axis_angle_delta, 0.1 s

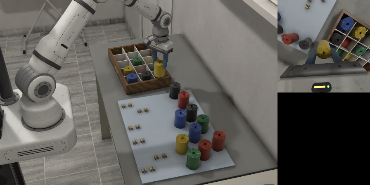R 599 247 933, 0 0 -100, -58 82 0, 49. Base. Camera 178 -1071 1804, 19 78 -60, 97 -24 -1

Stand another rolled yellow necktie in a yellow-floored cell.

position: 0.3 5.6 -0.1; rotation: 0.93 -0.35 0.10 0.3; gripper: 4.7
